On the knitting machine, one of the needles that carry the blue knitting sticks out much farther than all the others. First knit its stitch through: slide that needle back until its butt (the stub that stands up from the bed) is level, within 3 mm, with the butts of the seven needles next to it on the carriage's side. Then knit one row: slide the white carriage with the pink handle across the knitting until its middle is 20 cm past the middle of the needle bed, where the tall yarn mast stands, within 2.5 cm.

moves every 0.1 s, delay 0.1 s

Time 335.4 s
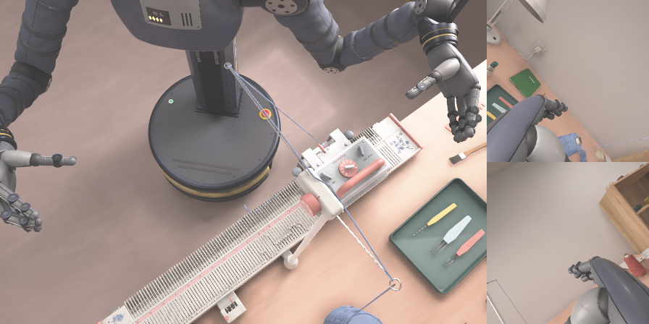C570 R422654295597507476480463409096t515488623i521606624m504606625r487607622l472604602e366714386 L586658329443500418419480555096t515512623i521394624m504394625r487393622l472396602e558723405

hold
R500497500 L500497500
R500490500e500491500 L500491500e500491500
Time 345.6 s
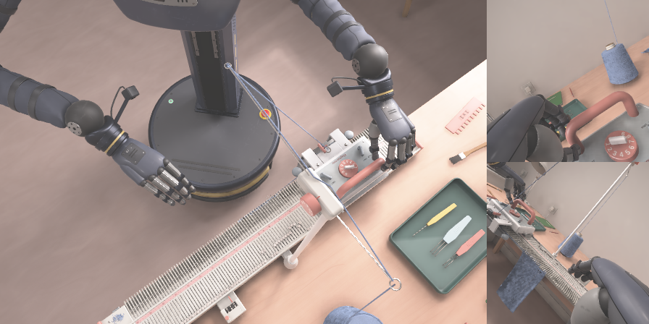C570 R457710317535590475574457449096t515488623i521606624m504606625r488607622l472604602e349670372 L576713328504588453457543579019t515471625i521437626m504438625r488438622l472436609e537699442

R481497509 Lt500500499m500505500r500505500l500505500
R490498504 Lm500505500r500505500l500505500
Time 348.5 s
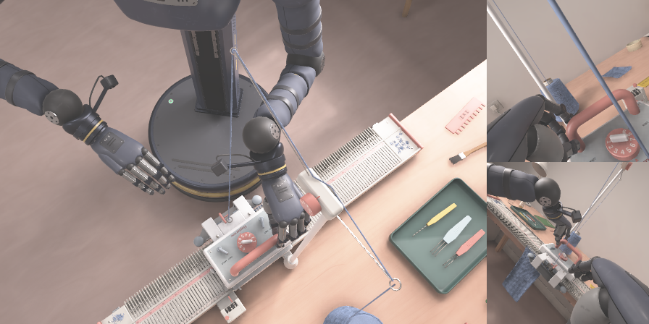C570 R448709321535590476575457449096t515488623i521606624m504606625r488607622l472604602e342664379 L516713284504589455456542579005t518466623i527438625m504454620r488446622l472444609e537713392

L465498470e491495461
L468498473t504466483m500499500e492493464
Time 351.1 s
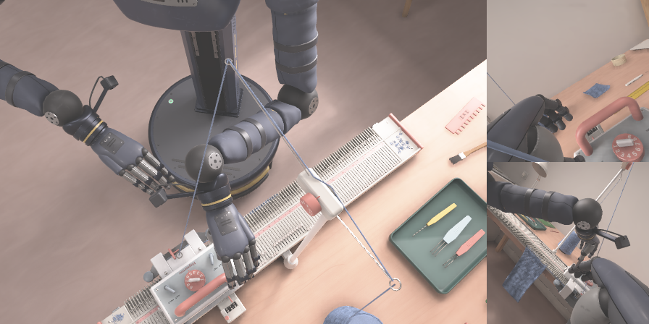C570 R448709321535590476575457449096t515488623i521606624m504606625r488607622l472604602e342664379 L491706270504588453457544579060t516492624i523414626m504421625r487418622l472418610e531708364

L510469538t500512498i499489498m500481499r500483499l501486494e508501507
L512474538l501492496e510501508
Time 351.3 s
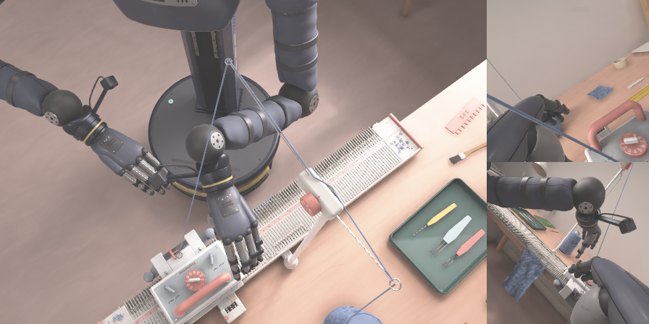C570 R448709321535590476575457449096t515488623i521606624m504606625r488607622l472604602e342664379 L492698277504588453457544579090t515506625i522399626m504404627r487404623l471403606e532708366

L512480535e508502510
L511485530e507502509
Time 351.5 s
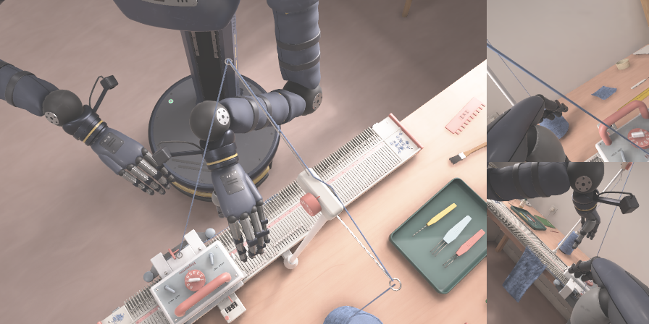C570 R448709321535590476575457449096t515488623i521606624m504606625r488607622l472604602e342664379 L495692286504588453457544579096t515511623i521395624m504395625r487394622l472397603e534709368

L509490524e506501507
L506494515e504500505
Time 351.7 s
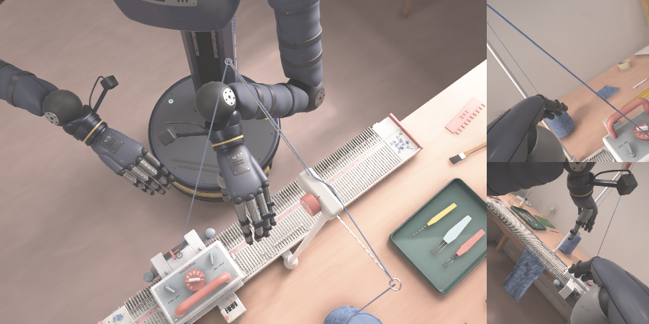C570 R448709321535590476575457449096t515488623i521606624m504606625r488607622l472604602e342664379 L497689292504588453457544579096t515512623i521394624m504394625r487393622l472396602e536709370

L503497506
hold
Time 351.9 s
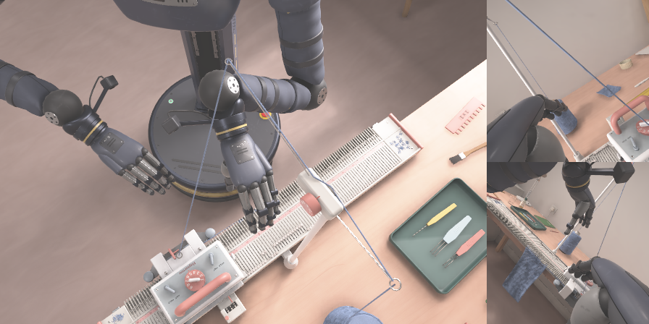C570 R448709321535590476575457449096t515488623i521606624m504606625r488607622l472604602e342664379 L499687296504588453457544579096t515512623i521394624m504394625r487393622l472395602e537709371

hold
hold
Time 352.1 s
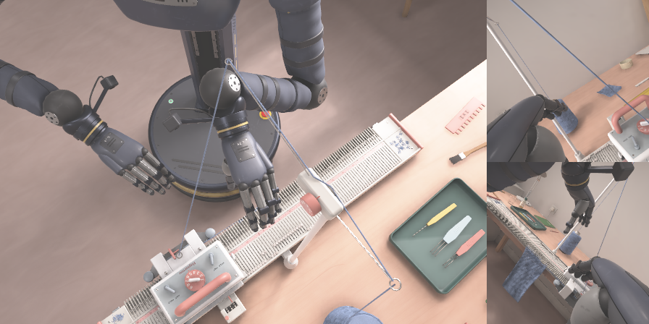C570 R448709321535590476575457449096t515488623i521606624m504606625r488607622l472604602e342664379 L499687296504588453457544579096t515512623i521394624m504394625r487393622l472395602e537709372

hold
L500500501
